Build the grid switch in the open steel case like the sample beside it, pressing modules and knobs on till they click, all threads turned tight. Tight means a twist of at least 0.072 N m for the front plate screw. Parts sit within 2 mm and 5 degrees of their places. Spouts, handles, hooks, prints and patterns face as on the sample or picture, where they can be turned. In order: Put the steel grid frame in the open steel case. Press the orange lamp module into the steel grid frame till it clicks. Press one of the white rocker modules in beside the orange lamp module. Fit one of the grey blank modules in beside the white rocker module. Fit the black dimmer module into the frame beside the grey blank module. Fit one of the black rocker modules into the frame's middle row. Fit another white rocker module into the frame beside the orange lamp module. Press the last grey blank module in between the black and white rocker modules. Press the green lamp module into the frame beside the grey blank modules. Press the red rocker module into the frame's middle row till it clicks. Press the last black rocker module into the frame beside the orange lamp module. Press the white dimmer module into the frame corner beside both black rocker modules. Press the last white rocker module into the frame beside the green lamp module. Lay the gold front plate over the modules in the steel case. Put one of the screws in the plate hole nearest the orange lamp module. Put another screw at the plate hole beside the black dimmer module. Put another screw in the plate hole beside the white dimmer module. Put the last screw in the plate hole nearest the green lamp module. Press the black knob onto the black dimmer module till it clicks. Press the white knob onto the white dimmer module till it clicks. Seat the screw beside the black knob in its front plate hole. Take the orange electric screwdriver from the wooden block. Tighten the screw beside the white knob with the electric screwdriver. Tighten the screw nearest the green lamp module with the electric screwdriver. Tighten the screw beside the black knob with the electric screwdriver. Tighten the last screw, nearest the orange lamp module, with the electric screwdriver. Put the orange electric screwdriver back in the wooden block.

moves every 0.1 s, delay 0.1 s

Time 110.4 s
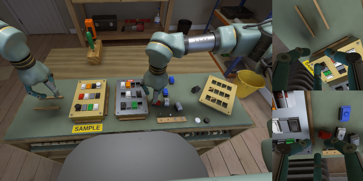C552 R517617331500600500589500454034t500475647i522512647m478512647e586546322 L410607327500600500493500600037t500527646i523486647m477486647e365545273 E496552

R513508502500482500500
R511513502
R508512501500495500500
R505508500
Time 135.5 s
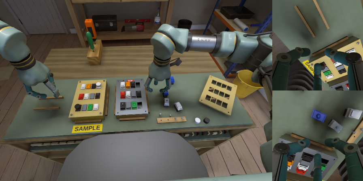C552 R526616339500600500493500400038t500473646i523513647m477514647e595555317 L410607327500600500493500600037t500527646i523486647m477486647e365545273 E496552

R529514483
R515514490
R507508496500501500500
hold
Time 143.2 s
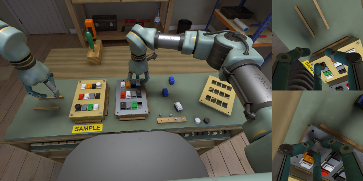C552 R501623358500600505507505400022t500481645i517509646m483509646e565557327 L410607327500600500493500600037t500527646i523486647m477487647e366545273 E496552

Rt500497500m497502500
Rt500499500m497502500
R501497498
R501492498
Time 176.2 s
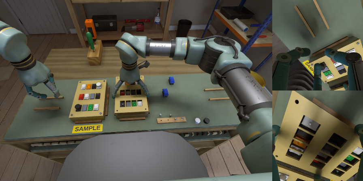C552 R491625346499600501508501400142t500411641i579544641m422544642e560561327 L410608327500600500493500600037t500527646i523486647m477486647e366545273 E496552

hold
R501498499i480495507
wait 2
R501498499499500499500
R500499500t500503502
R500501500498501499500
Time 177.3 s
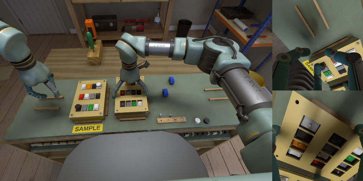C552 R492626347500600499507499400142t500410642i579544641m422544642e559561327 L411608327500600500493500600037t500527646i523486647m477486647e366545273 E496552

R501508498
hold
hold
R501500499
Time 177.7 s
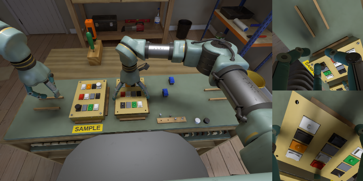C552 R492629346500600499507499400142t500410642i579544641m422544642e559563327 L410608327500600500493500600037t500527646i523486647m477486647e366545273 E496552

hold
R501499499500500500500
hold
R501499499t500503501i485495506m514496506
R501500499t500501500i495499502m505499502
R501500499500500500500t500499500i501500500m499500500
Rt500498499i502501499m498501499
R501499499t500497498i502502498m498502498
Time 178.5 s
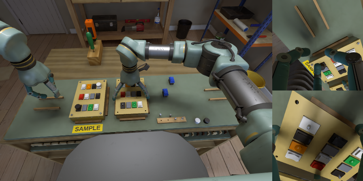C552 R492630346499600500507500400142t500409641i581545640m420544641e559564327 L410608327500600500493500600037t500527646i523486647m477486647e366545273 E496552

Rt500496497i503502497m497502497
R501498499t500493494i506505494m495504494
Rt500494495i504504495m495504495
R501497499i502503497
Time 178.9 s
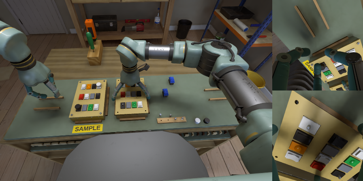C552 R492630346500600499507500400142t500403636i585548636m416547637e559564327 L411608327500600500493500600037t500527646i523486647m477486647e366545273 E496552

R501491499t500498499
R501485499
R501480499
R501479499t500503503i497498503m504498503
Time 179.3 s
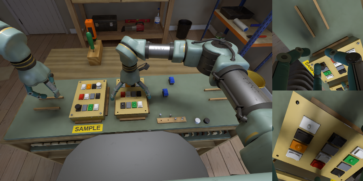C552 R492627346500600500507500400142t500400634i586550635m414549635e560562327 L411608327500600500493500600037t500527646i523486647m477486647e366545273 E496552

R503480497t500511508i491494508m510495508
R505482496t500512508m510495508
R507483494t500512507i491495507m509495507
R508484493t500509506i490495506m510494506
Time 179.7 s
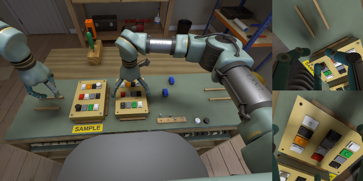C552 R492622346500600500507500400142t500411642i578545642m422545642e561558327 L411608327500600500493500600037t500527646i523486647m477486647e366545273 E496552

R510485491t500507504i490495504m510494504
R513488489t500507502i490495503m509495503
R517492485t500507500i490494501m510494501
R521495482t500506500i490494500m511494500
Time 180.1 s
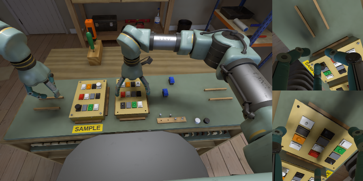C552 R495618344499600500507500400139t500421647i566539647m433539647e565556327 L411608327500600500493500600037t500527646i523486647m477486647e366545273 E496552

R524497480t500505500i491494500m510494500
R525497479t500509500i491494500m509495500
R525498479t500509500i490494500m510494500
R525499478t500509500i490495500m510494500
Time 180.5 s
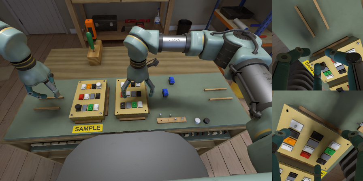C552 R502617338499600500507500400113t500431647i554531647m446531647e572556326 L410608327500600500493500600037t500527646i523486647m477486647e366545273 E496552

R525499478t500508500i490495500m510494500
R525499478t500508500i490494500m510494500
R525499479t500508500i490494500m510494500
R525499479t500509500i490494500m510494500
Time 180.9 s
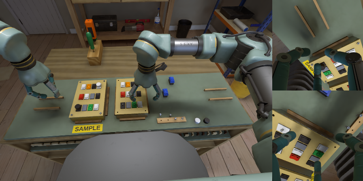C552 R509617332499600500507500400087t500442647i542524647m459524647e580556324 L410608327500600500493500600037t500527646i523486647m477486647e366545273 E496552

R525499479t500510500i490494500m511494500
R524499479t500509500i489494500m511494500
R525499479500500499500t500511500i489494500m511494500
R524499479t500512500i489494500m511494500
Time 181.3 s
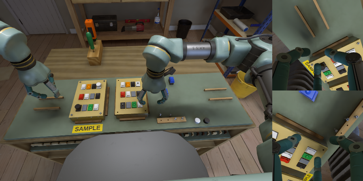C552 R516617326499600500507500400060t500453647i530517647m471517647e588556321 L410608327500600500493500600037t500527646i523486647m477486647e365545273 E496552

R521502481t500512500i489493500m511494500
R518505484t500513500i493496500m505497500
R516508486t500513499i495497499m505497499
R514509488t500514499i496498499
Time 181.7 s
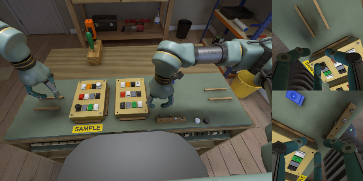C552 R522618321500600500507500400033t500469647i519511647m481511647e593557319 L410608327500600500493500600037t500527646i523486647m477486647e365545273 E496552

R512510490t500502499i496498499m504497499
R509511492t500503498i491495497m509495497
R506512494t500502500i501500500m499500500
R504512496t500505499i497498498m503499498
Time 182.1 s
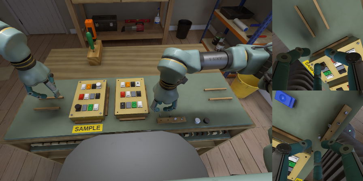C552 R525621318500600500507500400021t500477646i514508646m486508646e595559317 L410608327500600500493500600037t500527646i523486647m477487647e365545273 E496552

R502513498t500508498i494496497m506497497
R501512498t500500501i502501501m498501501
R501509499t500501500i499499500m501499500
Rt500499502i506503503m495503503
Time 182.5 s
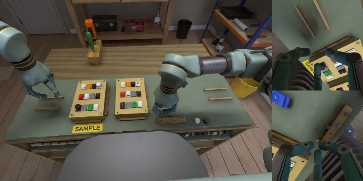C552 R526625317500600499507499400014t500482645i511506645m489507645e596562316 L410608327500600500493500600037t500527646i523486647m477486647e365545273 E496552

Rt500501500i499500500m501499500
Rt500500501i503502502m497502502
hold
hold
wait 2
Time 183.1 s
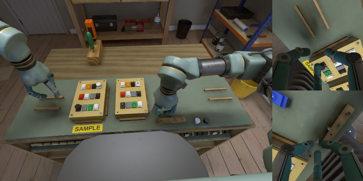C552 R526626317500600500507500400019t500482647i515508647m485509647e596563316 L410608327500600500493500600037t500527646i523486647m477486647e365545273 E496552

R500499499m499500500
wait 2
R500508499
R501517499
R501522499
R501521499
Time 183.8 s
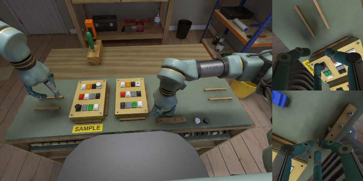C552 R526630317500600499507499400019t500482647i515508647m484509647e596565316 L410608327500600500493500600037t500527646i523486647m477486647e365545273 E496552

R501514499
hold
hold
Rt500504500i496498500m504498500
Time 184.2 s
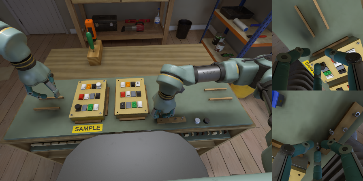C552 R526634317500600500507500400019t500482647i515508647m484509647e596567316 L410608327500600500493500600037t500527646i523486647m477486647e365545273 E496552

Rt500505500i495497500m505497500
Rt500505500i495497500m505497500
Rt500505500i495497500m505497500
Rt500505500i495497500m505497500
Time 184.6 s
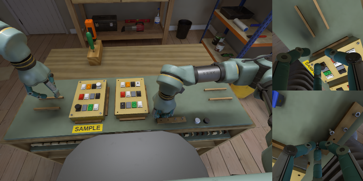C552 R526634317500600500507500400008t500488647i510506647m489506647e596567316 L410608327500600500493500600037t500527646i523486647m477486647e365545273 E496552

Rt500503500i494497499
Rt500503498i495497497m505497497
Rt500506496i491495494m509495494
Rt500508495i490494493m511494493
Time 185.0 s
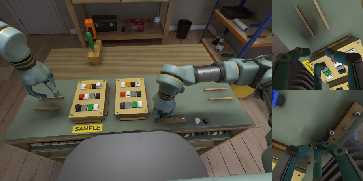C552 R526634317500600500507500400005t500489647i508505647m491505647e596567316 L410608327500600500493500600037t500527646i523486647m477486647e365545273 E496552

Ri491495494m510495494
R500497499m509495494
R500487499t500507497
R500473499m509494495
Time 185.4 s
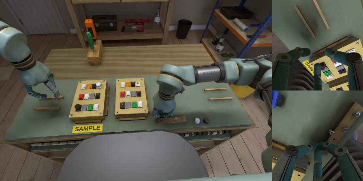C552 R526633317500600500507500400004t500489646i508505647m491505647e596567316 L410608327500600500493500600037t500527646i523486647m477486647e365545273 E496552

R500458500
R498450502500499500500
R487454512500497500500
R474463523500495500500
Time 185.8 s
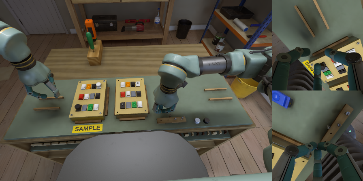C552 R525621318500600500508500400004t500489647i508504647m491505647e595559317 L410608327500600500493500600037t500527646i523486647m477486647e365545273 E496552

R461477535500493500500
R452487542500492500500
R448494546500491500500
R447497548500491500500i492495495m509493494
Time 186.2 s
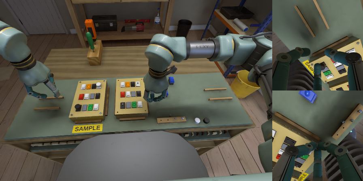C552 R512615330501600499515499401004t500489647i508504647m491505647e582554323 L410608327500600500493500600037t500527646i523486647m477486647e365545273 E496552

R447498548501490501500
R447499548501490501500
R447499548501490501500
R447499549501491500500
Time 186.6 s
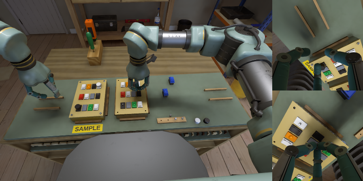C552 R496615344500600499526499403004t500489647i508504646m491504647e564552327 L410608327500600500493500600037t500527646i523486647m477487647e366545273 E496552

R448498548501491500500
R450499545501492501500
R458504537501493501500
R469510528501494501500
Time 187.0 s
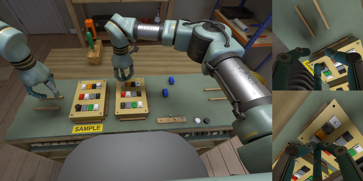C552 R480615358500600499534499406004t500489647i508504646m491504647e543551327 L411608327500600500493500600037t500527646i523486647m477486647e366545272 E496552

R481517517
R491520509
R497516504
hold
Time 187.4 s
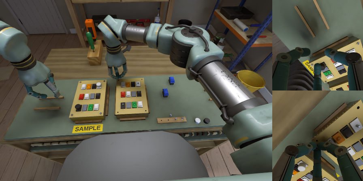C552 R475621363500600499537499407004t500489647i508504646m491504647e535554326 L411608327500600500493500600037t500527646i523486647m477486647e366545273 E496552

Rt500508496i493495496m508494495
hold
hold
hold
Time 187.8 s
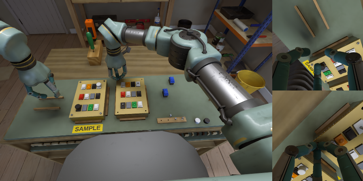C552 R475622363500600500537500407004t500489647i508504647m491504647e535555326 L411608327500600500493500600037t500527646i523486647m477486647e366545273 E496552

hold
hold
R502498498
hold
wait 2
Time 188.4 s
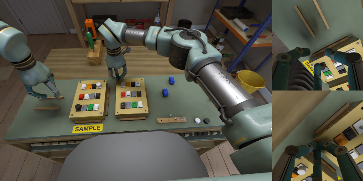C552 R475622363500600500537500407004t500489647i508504647m491504647e535555326 L411608327500600500493500600037t500527646i523486647m477486647e366545273 E496552

R503498499
R504497500
hold
R503498500
R501500498
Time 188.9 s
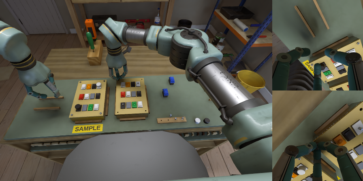C552 R476622364500600500537500407004t500489647i508504647m491504647e536555326 L411608327500600500493500600037t500527646i523486647m477486647e366545273 E496552

R500502498
R500503497
R500504498
hold
